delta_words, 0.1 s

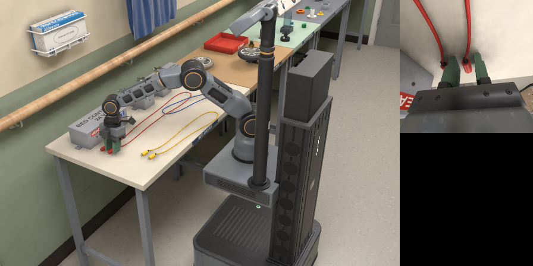R -380 1034 1510, -9 98 -15, 84 -1 -54, 29. Base. Camera 1052, -1 54 84, 100 2 0

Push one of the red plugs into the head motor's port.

R down 1 tipaway 0 close 29 B500500500
